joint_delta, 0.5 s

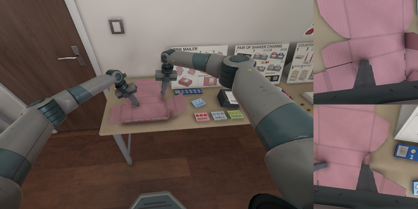R joints 84 16 -99 57 -85 75 -140, 757 -107 72, 0 8 -100, 1 -100 -8, 0. L joints 66 23 -75 67 85 -71 39, 718 74 15, 1 -39 -92, 1 -92 39, 0. Torso joints 733. Base. Head -5 48. Camera 131 -7 657, 66 -6 -74, -9 -100 0

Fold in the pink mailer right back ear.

R463429497424489476498501 L493495496489494507495505 T499 B500500500
